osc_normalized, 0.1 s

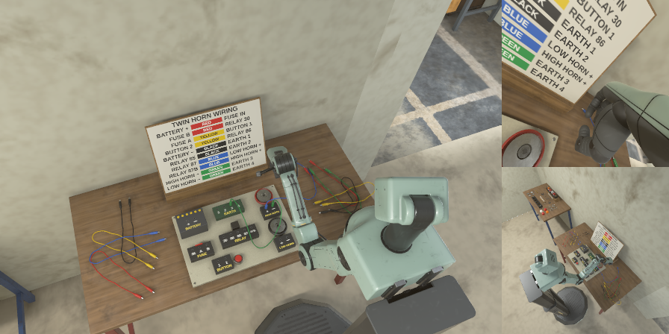R 654 -13 130, -1 -13 -99, 98 -19 2, 9, tips 22 37 128, 23 77 131, 8 52 89, -14 48 79. Base. Camera -202 447 1574, 52 -21 -83, -34 -94 3

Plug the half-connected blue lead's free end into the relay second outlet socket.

[0.101, -0.093, -0.010, 0.146, -0.031, -0.041, 0.84, 0.000, 0.000, 0.000, 0.000, 0.000, 0.000, 0.000, 0.000, 0.000, 0.000, 0.000, 0.000, 0.000, 0.000, 0.000]
